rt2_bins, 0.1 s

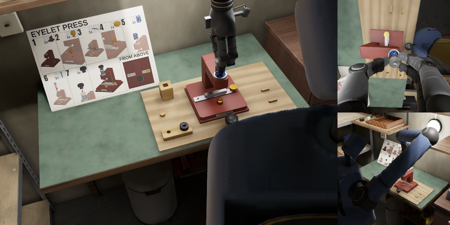R 603 165 232, 0 0 -100, -94 -34 0, 21, tips 0 -22 176, 15 20 178, -15 24 178. Base. Camera -296 183 932, 68 13 -72, 9 -99 -9

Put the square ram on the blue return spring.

0 128 128 125 128 128 128 244 128 128 128 128 128 128 128 128 128 128 128 128
